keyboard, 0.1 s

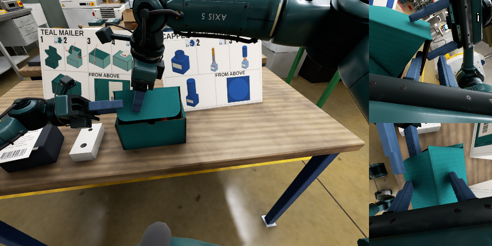R -127 233 382, -35 93 12, -17 -19 97, 70. L -161 239 346, 99 -2 14, 9 -73 -68, 30. Base. Camera 406, 0 65 76, 100 0 0

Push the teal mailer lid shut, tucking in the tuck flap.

R> x1 L> x1
